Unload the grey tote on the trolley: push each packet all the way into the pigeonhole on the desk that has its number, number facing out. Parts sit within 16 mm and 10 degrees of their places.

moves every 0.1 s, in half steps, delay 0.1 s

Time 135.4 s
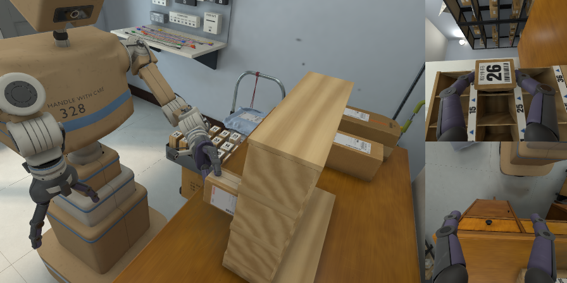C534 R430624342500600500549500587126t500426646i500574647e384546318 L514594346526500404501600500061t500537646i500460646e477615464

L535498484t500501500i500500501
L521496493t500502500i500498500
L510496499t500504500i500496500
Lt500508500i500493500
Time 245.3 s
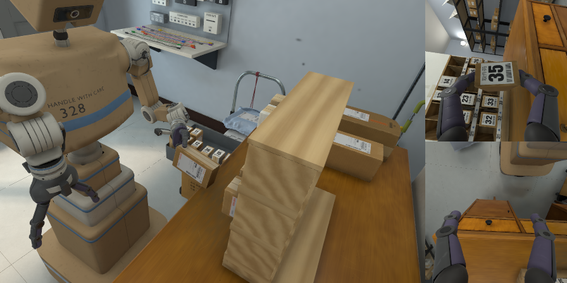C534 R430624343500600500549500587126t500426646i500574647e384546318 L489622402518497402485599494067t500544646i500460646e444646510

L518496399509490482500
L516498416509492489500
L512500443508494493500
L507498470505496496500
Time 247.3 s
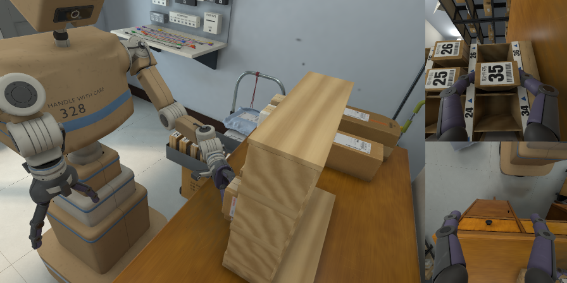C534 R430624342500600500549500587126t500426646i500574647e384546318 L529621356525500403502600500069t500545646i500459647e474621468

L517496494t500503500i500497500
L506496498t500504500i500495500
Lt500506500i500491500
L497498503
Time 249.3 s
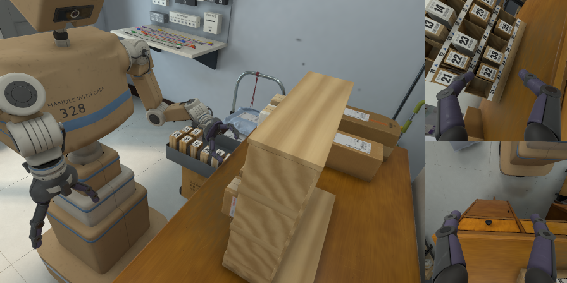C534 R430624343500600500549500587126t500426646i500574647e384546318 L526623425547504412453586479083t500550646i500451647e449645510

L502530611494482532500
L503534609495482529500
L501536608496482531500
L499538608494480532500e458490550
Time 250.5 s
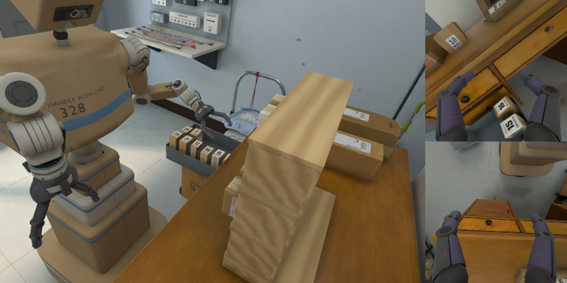C534 R430624343500600500549500587126t500426646i500574647e384546318 L523649488567534434427542447083t500550646i500451647e425638540

L468546598498478526500
L464546594498478526500
L462546593498478526500
L459544592500478525500
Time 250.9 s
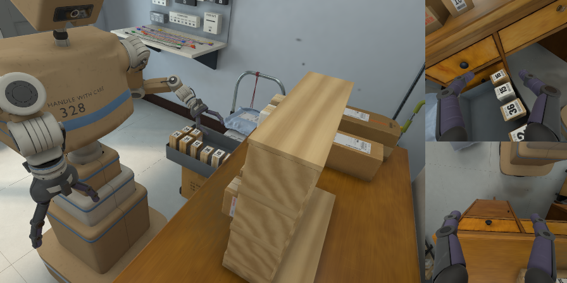C534 R430624343500600500549500587126t500426646i500574647e384546318 L517659508569546444429527435083t500550646i500451647e415632545

L454544594500478525500
L451544593498476526500
L450542589498476524500
L448542589499476523500
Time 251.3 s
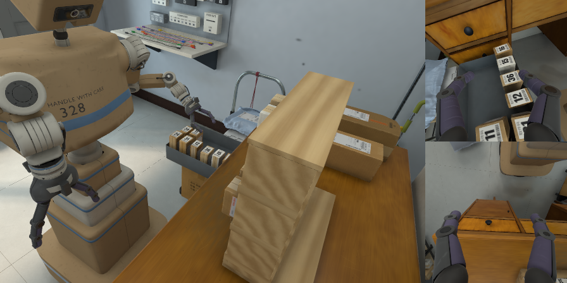C534 R430624343500600500549500587126t500426646i500574647e384546318 L507669527568557454437514424083t500550646i500451647e408627549

L449542587500478525500
L453540579499478523500
L459532567498480520500
L468524549499486515500
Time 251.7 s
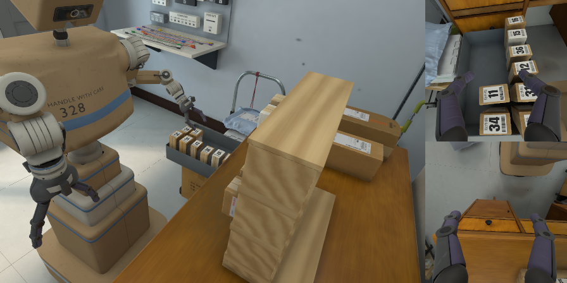C534 R430624343500600500549500587126t500426646i500574647e384546318 L497678545564568464448504414083t500550646i500451647e403622552

L481514530501492510500
L492504513
L497498503501498502500
L500498500
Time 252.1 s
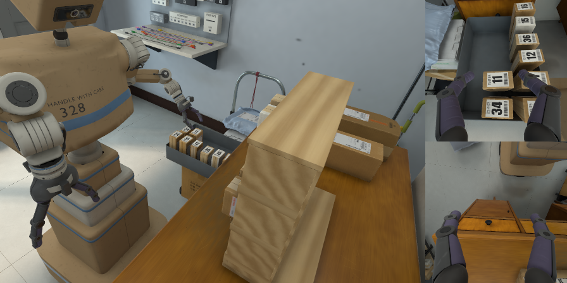C534 R430624343500600500549500587126t500426646i500574647e384546318 L494681551562572467453501412083t500550646i500451647e402620553

hold
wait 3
L497496499
L497496497
hold
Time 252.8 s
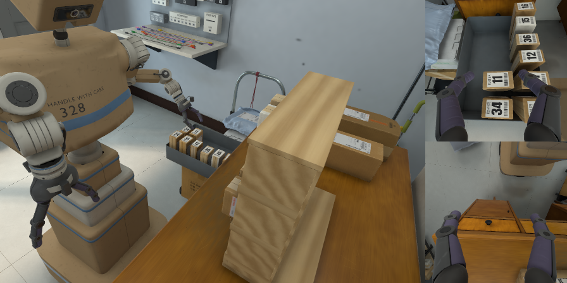C534 R430624343500600500549500587126t500426646i500574647e384546318 L494681550561572468453500412083t500550646i500451647e402620553

hold
hold
L500518500
L500542500
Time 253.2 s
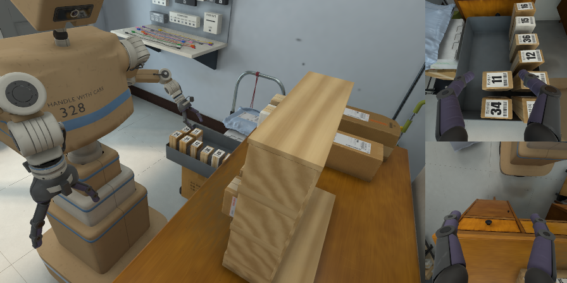C534 R430624343500600500549500587126t500426646i500574647e384546318 L494681550561572468453500412083t500550646i500451647e402620553

L500562500
L498564501
L498554501
L498540501502500499500t500495500i500506500
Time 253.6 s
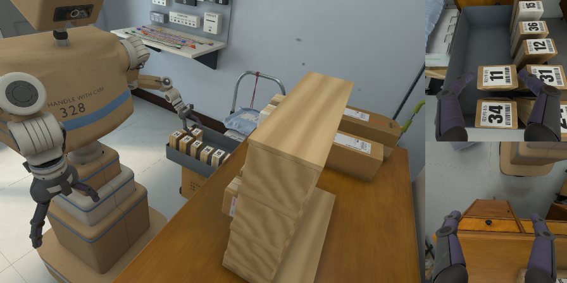C534 R430624343500600500549500587126t500426646i500574647e384546318 L494695550562572467453500412083t500550646i500451647e406625550

L497522499t500489500i500512500
Lt500494501i500512500
L497500499t500498501i500507500
L497496499t500485499i500525496
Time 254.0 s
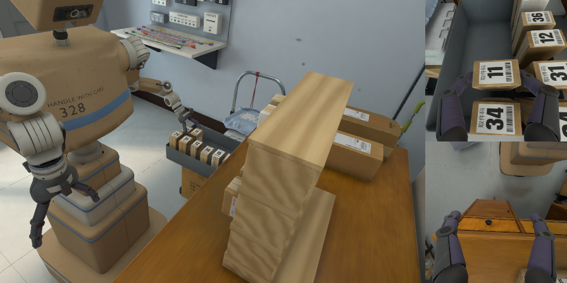C534 R430624343500600500549500587126t500426646i500574647e384546318 L494698550562572467453501412074t500547646i500456647e407626550

L497484499t500471495i500542489
L499468498t500466492i500547485
L500442500t500464491i500548483
L498420501i500548483
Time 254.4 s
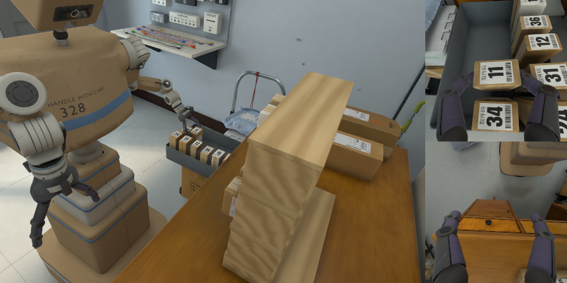C534 R430624343500600500549500587126t500426646i500574647e384546318 L494695550562572468453501412069t500544646i500458646e406625550

L496398499
L497388499i500549483
L500380500e488462527
L501382497499502498500
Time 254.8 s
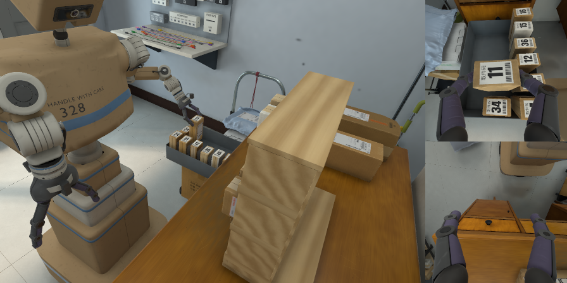C534 R430624343500600500549500587126t500426646i500574647e384546318 L494674550561572468453501412069t500544646i500458646e401618554

L509388489500506494500
L522406478502512487500
L536428463503518478500
L547448450505524471500
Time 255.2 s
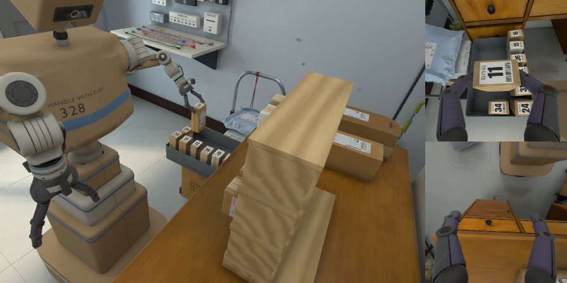C534 R430624343500600500549500587126t500426646i500574647e384546318 L498651546565568465447507415069t500544646i500458646e402611559

L548460443507526470500
L547462444509526470500
L543462445509526470500
L542460443508528468500
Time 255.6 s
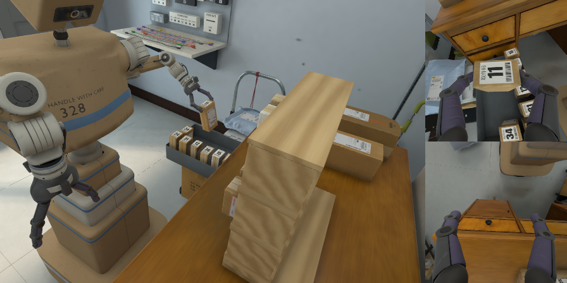C534 R430624343500600500549500587126t500426646i500574647e384546318 L508644534570556456436524427069t500544646i500458646e407616559

L541458442508526468500
L539456440508526468500
L534454440508526468500
L534450438508526468500
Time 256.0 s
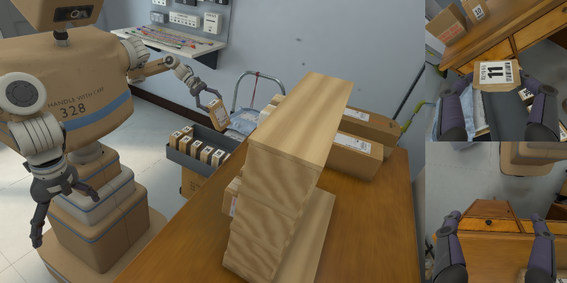C534 R430624343500600500549500587126t500426646i500574647e384546318 L516636523572544447431541440069t500544646i500458646e413619558

L532448438508524468500
L531444435508526468500
L527440432508526468500
L526442432507526470500
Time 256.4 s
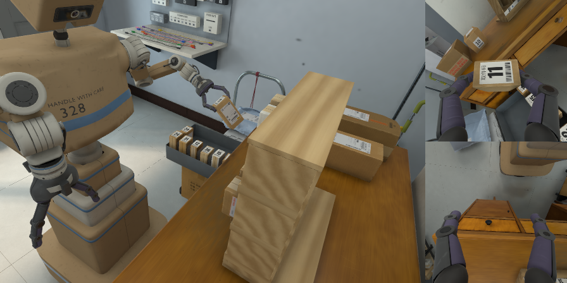C534 R430624343500600500549500587126t500426646i500574647e384546318 L524624508570530435434562458069t500544646i500458646e425622558

L522438427506526468500
L520436423506526466500
L515434421506526466500
L513432420504526469500
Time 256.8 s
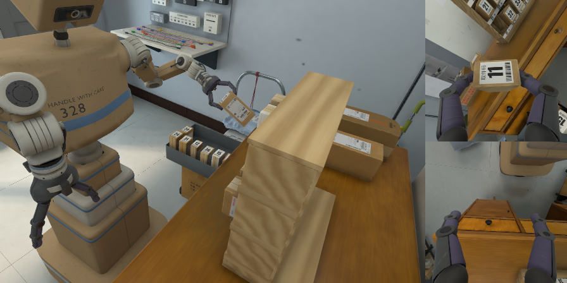C534 R430624343500600500549500587126t500426646i500574647e384546318 L528612492562519424443577472069t500544646i500458646e438622558

L508428413504526467500
L505430410504524467500
L500428407504522467500
L496428406504522467500
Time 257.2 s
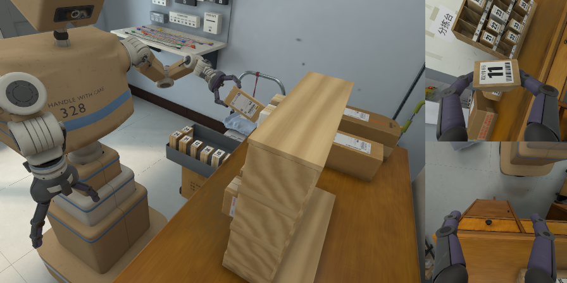C534 R430624343500600500549500587126t500426646i500574647e384546318 L530597473551508414458589484069t500544646i500458646e454619556

L492426408504522467500
L488426409504522469500
L488424409506520468500e586462467
L489422411506518466500
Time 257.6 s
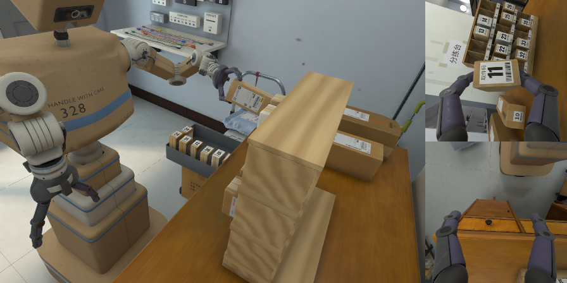C534 R430624343500600500549500587126t500426646i500574647e384546318 L528583453538502408478597493069t500544646i500458646e471612552

L489422419506516468500
L488422426507516472500
L488432441507512478500
L488448458505510484500
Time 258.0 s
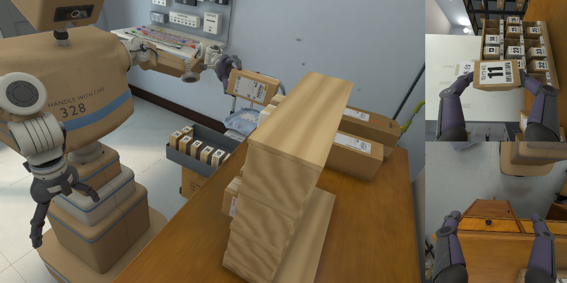C534 R430624343500600500549500587126t500426646i500574647e384546318 L527569439529500404495600499069t500544646i500458646e483605545

L490470478503506490500
hold
hold
hold
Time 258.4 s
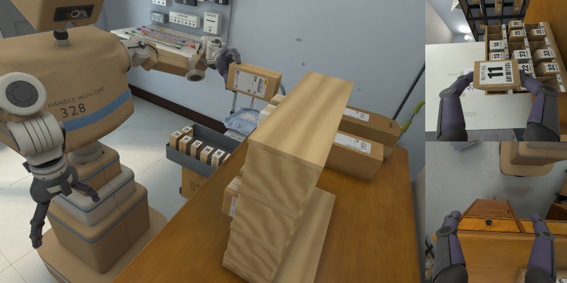C534 R430624343500600500549500587126t500426646i500574647e384546318 L525565435526501404500600501069t500544646i500458646e489600539

L518494490
L537492479
L549492471
L556494466501500497500
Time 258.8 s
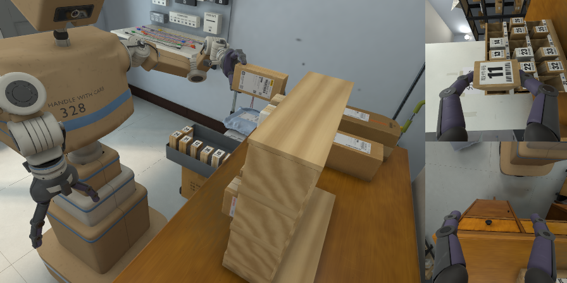C534 R430624343500600500549500587126t500426646i500574647e384546318 L532564431526501403500600501069t500544646i500458646e492599534

L563496462
L570496457
L578500455500498500500
L581502452
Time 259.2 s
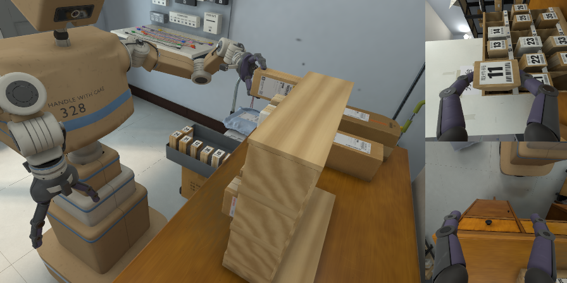C534 R430624343500600500549500587126t500426646i500574647e384546318 L545564424525501403501600501069t500544646i500458646e497597525

L574502456
L562500464t500474495i500538490
L544498474t500491500i500514499
L530498482t500501500i500499500
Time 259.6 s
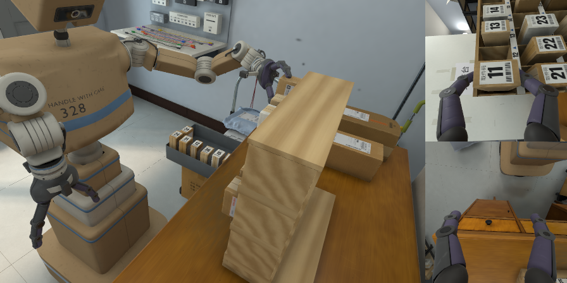C534 R430624343500600500549500587126t500426646i500574647e384546318 L559565415525501403501600501070t500544646i500458647e501591513

L516496490t500503500i500497500
L508496497t500504500i500496500
Lt500506500i500493500
L494498502t500505500
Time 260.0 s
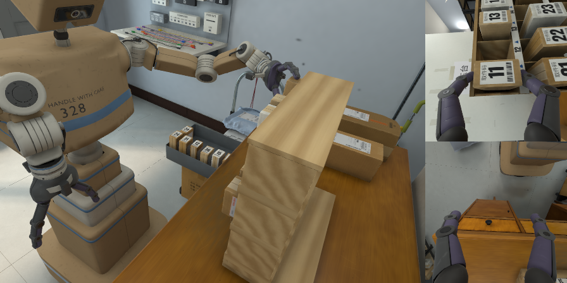C534 R430624343500600500549500587126t500426646i500574647e384546318 L563565413526501403501600501079t500549646i500454647e503587509

L484498508t500503500i500496500
L470498517t500499500i500499500
L454500532499500503500
L445506548499500504500
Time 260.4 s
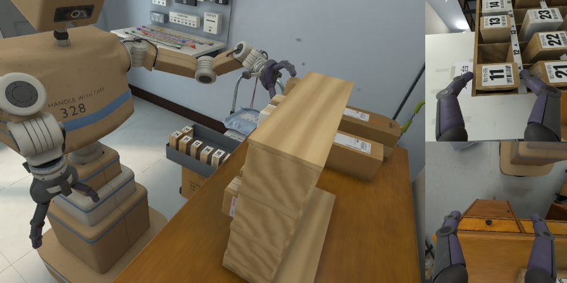C534 R430624343500600500549500587126t500426646i500574647e384546318 L559565415526501404501600501086t500552646i500449647e502590511

L454522570496496512500
L471540588494492521500t500495500i500505500
L487554597493490528500
L497558596494488532500
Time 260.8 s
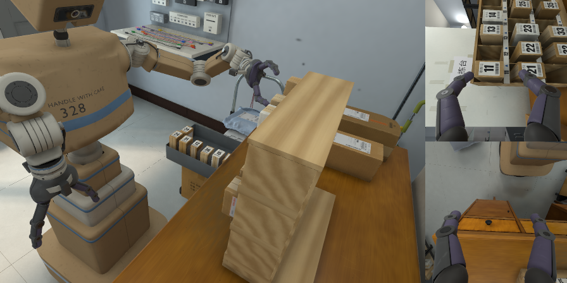C534 R430624343500600500549500587126t500426646i500574647e384546318 L552571430531502405490600499081t500549646i500451647e496599525

L502562594493488534500t500498500i500503500
L504564594493486534500
L501566590494486534500t500499500i500502500
L500564589494484534500i500505500
